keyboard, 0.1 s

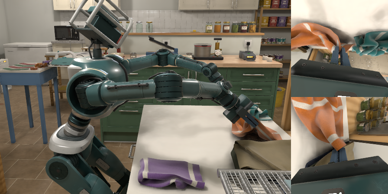R 439 404 1002, 75 67 3, 66 -75 4, 3. L 443 408 1273, 56 79 -25, 41 0 91, 8. Base. Camera 1312, 0 28 96, 100 0 0

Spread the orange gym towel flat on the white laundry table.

R> a3 r3 x1 L> a2 r4 w1
